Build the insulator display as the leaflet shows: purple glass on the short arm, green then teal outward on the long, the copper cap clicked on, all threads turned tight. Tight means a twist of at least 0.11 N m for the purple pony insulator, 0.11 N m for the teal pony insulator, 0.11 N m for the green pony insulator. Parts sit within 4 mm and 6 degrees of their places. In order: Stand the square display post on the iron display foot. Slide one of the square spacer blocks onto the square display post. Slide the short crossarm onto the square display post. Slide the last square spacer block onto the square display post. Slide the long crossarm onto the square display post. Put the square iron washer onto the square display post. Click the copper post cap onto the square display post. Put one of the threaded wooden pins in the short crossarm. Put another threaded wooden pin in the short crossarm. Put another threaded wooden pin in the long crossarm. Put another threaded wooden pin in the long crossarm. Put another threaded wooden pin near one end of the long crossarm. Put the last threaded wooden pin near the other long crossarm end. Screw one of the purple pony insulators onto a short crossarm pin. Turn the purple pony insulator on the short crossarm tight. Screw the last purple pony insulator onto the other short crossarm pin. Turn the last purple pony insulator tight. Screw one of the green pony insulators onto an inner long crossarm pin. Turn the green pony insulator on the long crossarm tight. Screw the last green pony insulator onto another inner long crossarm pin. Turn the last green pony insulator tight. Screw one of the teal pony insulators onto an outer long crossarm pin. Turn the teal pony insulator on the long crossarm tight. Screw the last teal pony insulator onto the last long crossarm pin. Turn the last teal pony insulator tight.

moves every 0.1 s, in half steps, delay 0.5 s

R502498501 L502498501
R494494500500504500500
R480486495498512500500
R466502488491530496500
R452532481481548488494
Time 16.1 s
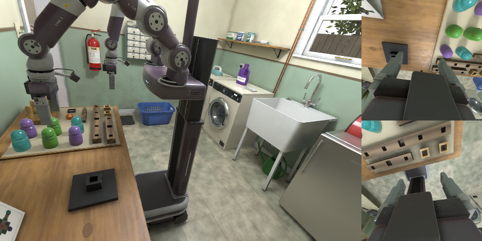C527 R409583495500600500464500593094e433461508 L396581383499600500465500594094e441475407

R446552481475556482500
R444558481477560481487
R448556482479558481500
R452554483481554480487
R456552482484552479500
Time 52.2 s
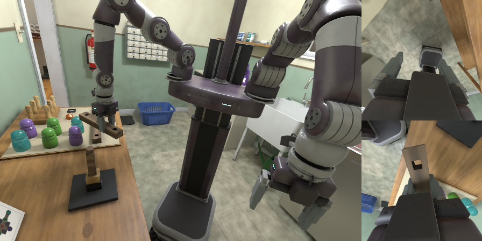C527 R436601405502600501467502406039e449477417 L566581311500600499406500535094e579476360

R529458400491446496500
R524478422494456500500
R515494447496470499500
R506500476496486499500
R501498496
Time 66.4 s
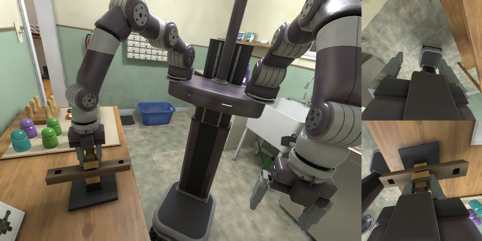C527 R440609360500600500409500458041e462493393 L567581311500600499406500535094e579475360

hold
hold
hold
R502484501
R502456501
R492452527
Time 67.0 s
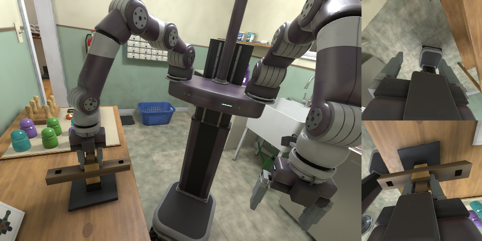C527 R440609361500600499409500458057e462494393 L567581311500600499406500535094e579475360

R474470570
R460490603
R456504612502500500500
R456512612
R458518614
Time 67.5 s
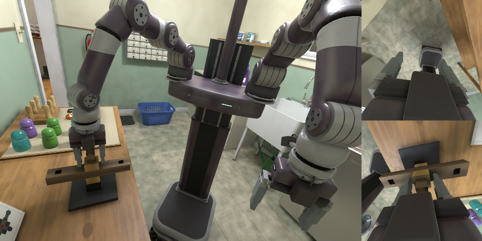C527 R440603361500600499409499458057e462488396 L567581310500600500406500535094e579475360

R458518614502500501500
R458520612
R456522614502500501497
R458522614
R460524611
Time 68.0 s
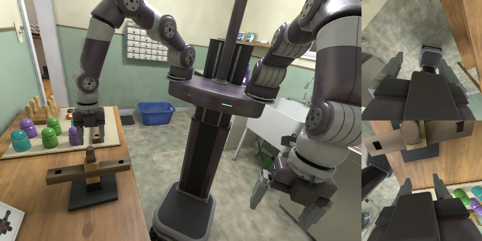C527 R427604392501600499409500458057e450483411 L566581311500600500406500535094e579475360

R460526611
R457528610
R458530612
R459534609
R462536604
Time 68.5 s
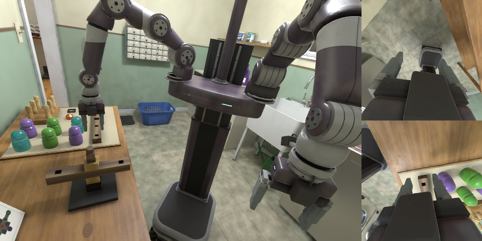C527 R416609419500600500409500458054e437487431 L566581311499600499406500535094e579476360

R469538588
R479538563
R489528538
R496510516
hold
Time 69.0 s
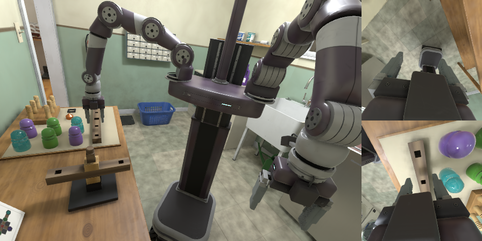C527 R403619451501600500409500458054e429497452 L566581311500600499406500535094e579476360

R502498501
hold
R500508502
R499522502
R499530502
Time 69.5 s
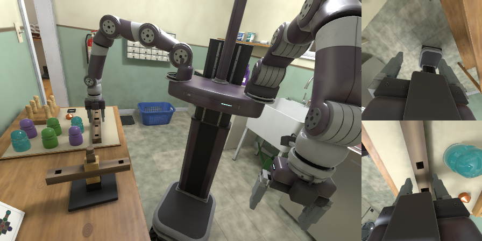C527 R399625460500600500409500458054e427504459 L566581311500600499406500535094e579476360

R500532500
R502522500499502502500
R502508501
R502500501500500500500
hold
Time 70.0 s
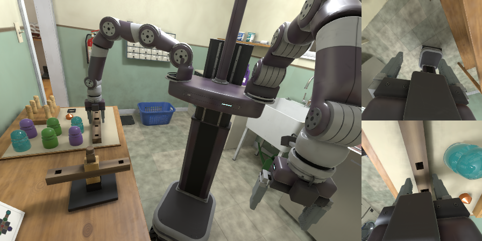C527 R399630460500600501409501458054e426508459 L566581311500600499406500535094e579476360

hold
R502496501500500500460
R502496501500500500460
R502498501500500500460
R502498501500500500490
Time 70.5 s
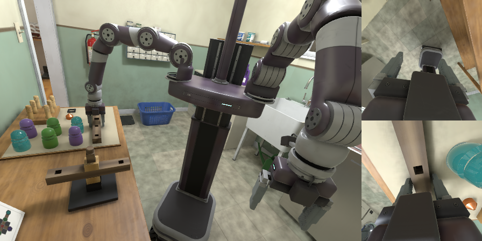C527 R399633460500600500409500458054e426511459 L566581311500600499406500535094e579476360

R502482501500500500490
R504452499500500502490
R504418493
R512394481
R518388465500500500500
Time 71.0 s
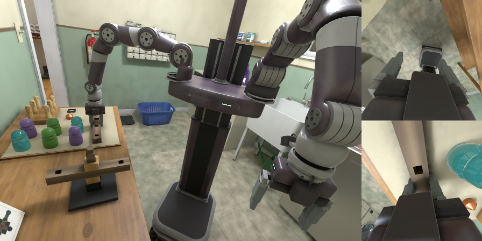C527 R399633460500600500409500458039e426511459 L566581311500600499406500535094e579476360

R524392449
R531406434500500500500
R534416421
R538428412498498500500
R542438403
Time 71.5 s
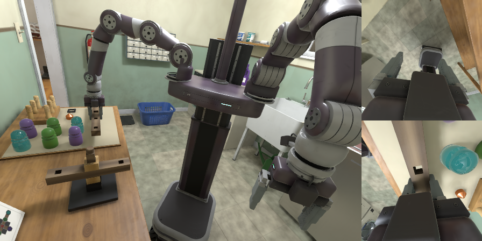C527 R400614457498600500409499459039e431490455 L566581311500600499406500535094e579476360

R547448400498500500500
R548454395496500501500
R547464393498498500500
R547470391500498502500
R549476391503498503500
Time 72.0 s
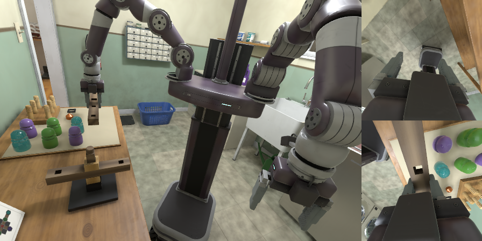C527 R410590433497600500409497459039e444471441 L566581311500600499406500535094e579476360

R549482391505498503500
R548488389503500503500
R550492388
R549496391499498502500
R548502389
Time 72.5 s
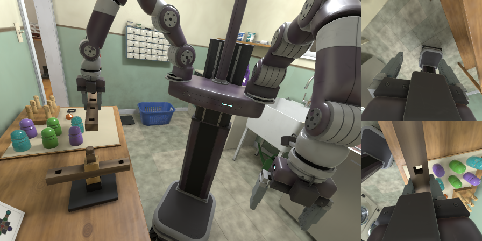C527 R422582407495600500409496459039e458465424 L566581311500600499406500535094e579476360

R549510391500498502500
R547516393
R540520412499500502500
R530526437
R517522463
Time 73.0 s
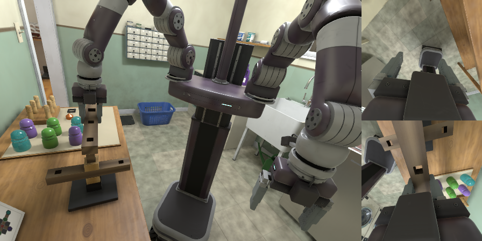C527 R435580376492600503409494458039e468469407 L567581311500600499406500535094e579475360

R507508486
hold
hold
hold
R500502494
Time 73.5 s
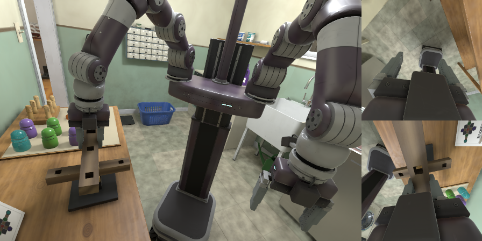C527 R445587352490599504409493458039e473480394 L567581310500600499406500535094e579475360

R497506488
R498510492
R502514500
R505520503
R505522503
